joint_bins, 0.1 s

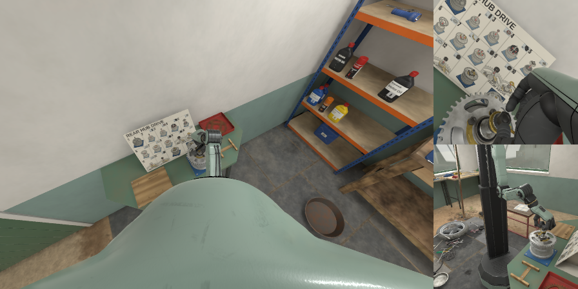R joints 1 6 106 19 -80 -31, 581 75 199, 0 -1 -100, 84 54 0, 12, tips 23 34 128, 23 79 130, 8 53 89, -14 48 79. Torso joints 827. Base. Head -3 58. Camera 98 -4 992, 53 -3 -85, -5 -100 0

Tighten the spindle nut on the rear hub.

132 136 118 142 115 99 27 128 128 128 128 128 128 128 128 128 128 128 128 128 128 128 128 128 128
